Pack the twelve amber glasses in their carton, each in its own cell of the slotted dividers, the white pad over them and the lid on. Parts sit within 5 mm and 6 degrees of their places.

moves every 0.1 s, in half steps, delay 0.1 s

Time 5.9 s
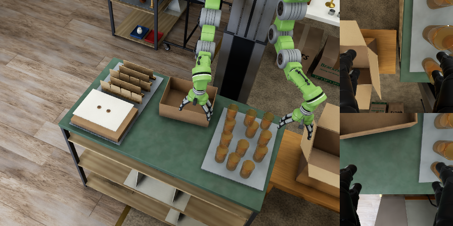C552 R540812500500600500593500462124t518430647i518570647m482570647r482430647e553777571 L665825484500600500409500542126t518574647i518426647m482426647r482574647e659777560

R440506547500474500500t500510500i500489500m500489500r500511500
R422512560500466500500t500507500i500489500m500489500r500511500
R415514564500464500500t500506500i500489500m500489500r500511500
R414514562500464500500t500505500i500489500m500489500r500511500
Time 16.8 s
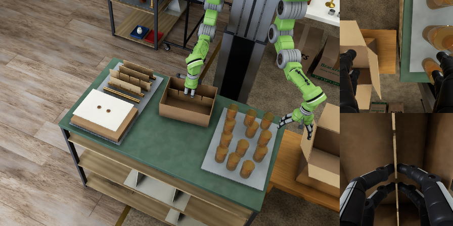C552 R540851559500600500529500596000t518492646i518507647m482507647r482492647e563799632 L665825484500600500409500542126t518574647i518426647m482426647r482574647e659777559

R499506503
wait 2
Rt500503499i500496498m500495498r500506498
Rt500501499i500498499m500498499r500502499
Rt500499500i500501500m500501500r500499500
Rt500499500i500501500m500501500
Rt500498500i500502500m500502500r500498500
Rt500498500i500502500m500502500r500498500
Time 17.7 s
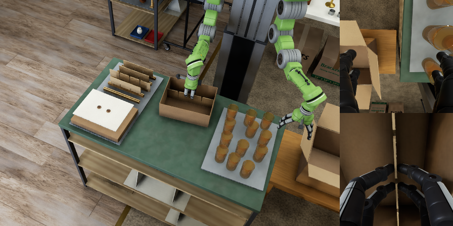C552 R540851559500600500529500596003t518490646i518509647m482509647r482491647e563799632 L665825484500600500409500542126t518574647i518426647m482426647r482574647e659777559

Rt500498500i500502500r500498500
Rt500499500i500502500m500502500r500498500
hold
hold
hold
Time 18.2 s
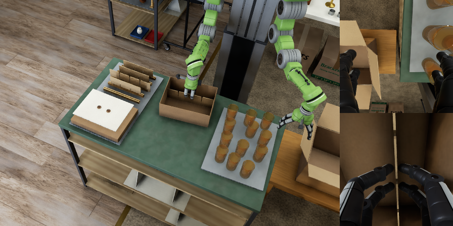C552 R540852559500600500529500596007t518489646i518511647m482511647r482489647e563799632 L665825484500600500409500542126t518574647i518426647m482426647r482574647e659777559

hold
hold
R500500500
hold
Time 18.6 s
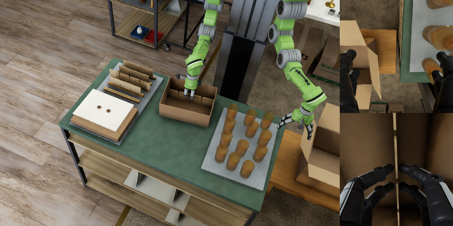C552 R540852559500600500529500596007t518489646i518511647m482512647r482488647e563799632 L665825484500600500409500542126t518574647i518426647m482426647r482574647e659777559

hold
hold
hold
hold
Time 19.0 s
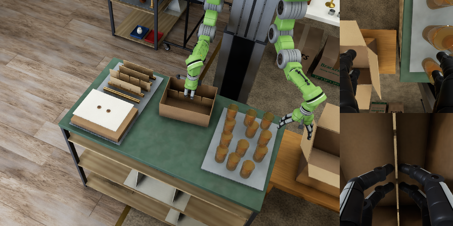C552 R540852559500600500529500596007t518489646i518511647m482512647r482488647e563799632 L665825484500600500409500542126t518574647i518426647m482426647r482574647e659777559

hold
hold
R499498503
R501498504
hold
